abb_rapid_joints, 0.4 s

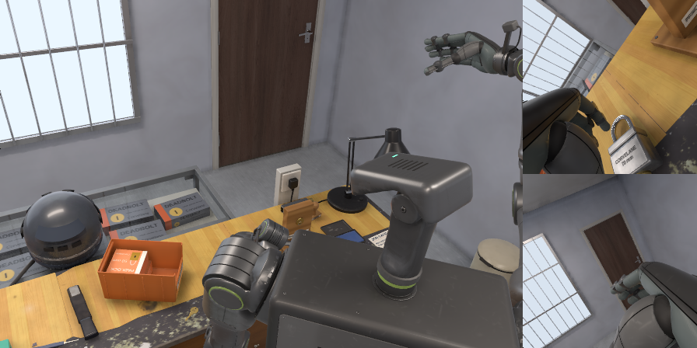R joints 81 24 95 58 -87 74, 700 -18 797, 4 91 -42, 99 3 16, 114, tips 18 -13 147, 25 124 148, 5 125 149, -15 125 145, -33 123 122. L joints 13 9 109 -26 -100 27, 557 407 68, -19 23 -96, -78 -62 1, 52, tips 19 -8 148, 18 -103 149, 7 -52 89, -12 -48 79, -25 -46 71. Torso joints 932. Camera -501 81 1195, 80 21 -57, 29 -96 5
T_ROB_R: MoveAbsJ [80.7,24.1,94.6,58.0,-86.8,74.3], vmax, fine, tool0;
T_ROB_R: g_MoveTo 114.2;
T_ROB_R: Set_thumb [17.7,-12.7,147.0];
T_ROB_R: Set_index [25.1,124.1,148.4];
T_ROB_R: Set_middle [4.7,124.6,149.1];
T_ROB_R: Set_ring [-14.9,125.1,144.7];
T_ROB_R: Set_little [-33.4,122.9,122.4];
T_ROB_L: MoveAbsJ [12.5,9.5,108.9,-25.9,-100.0,26.9], vmax, fine, tool0;
T_ROB_L: g_MoveTo 51.8;
T_ROB_L: Set_thumb [18.5,-8.0,147.7];
T_ROB_L: Set_index [18.1,-103.4,149.2];
T_ROB_L: Set_middle [6.9,-51.7,88.8];
T_ROB_L: Set_ring [-11.7,-47.9,78.6];
T_ROB_L: Set_little [-25.4,-46.3,70.9];
Set_torso [931.7];

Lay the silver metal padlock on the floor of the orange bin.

T_ROB_L: MoveAbsJ [13.3,9.3,107.1,-26.5,-100.7,26.0], vmax, fine, tool0;
T_ROB_L: g_MoveTo 52.1;
T_ROB_L: Set_thumb [18.4,-7.7,147.7];
T_ROB_L: Set_index [18.1,-103.2,149.2];
T_ROB_L: Set_middle [6.9,-51.7,88.6];
T_ROB_L: Set_ring [-11.8,-48.0,78.3];
T_ROB_L: Set_little [-24.9,-46.5,70.9];
